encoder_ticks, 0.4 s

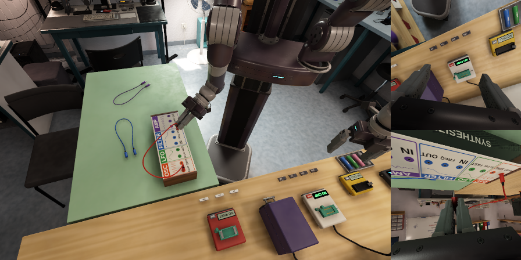R joints -9 41 54 110 34 -77 9, 395 -260 158, 71 -44 -55, 47 88 -10, 10. L joints 23 20 25 105 0 30 -23, 391 329 264, 0 0 -100, 0 100 0, 94. Torso joints 905. Base. Camera 842 -65 765, -59 -16 -79, -32 95 4
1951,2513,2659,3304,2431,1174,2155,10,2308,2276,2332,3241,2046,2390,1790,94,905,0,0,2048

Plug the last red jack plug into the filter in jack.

1880,2675,2694,3120,2528,1091,2267,0,2308,2277,2333,3241,2047,2390,1789,94,906,0,0,2048
